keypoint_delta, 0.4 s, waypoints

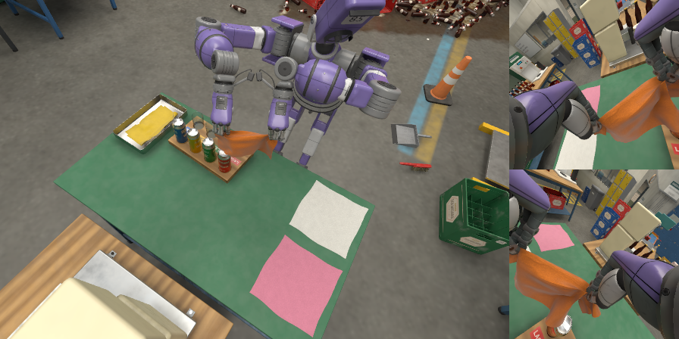R -50 717 593, 0 100 0, -10 0 -100, 0, tips 14 35 123, 21 45 124, 4 45 125, -13 47 122. L 105 717 582, 0 100 -1, 10 1 99, 0, tips 16 -37 123, 17 -49 125, 5 -41 123, -13 -47 122. Base. Camera 1035, 5 85 53, 100 -6 0

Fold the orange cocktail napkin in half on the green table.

R499500501t503518493i498490495m501495497 L499500501t501485494i502514494m500501500 B515537485
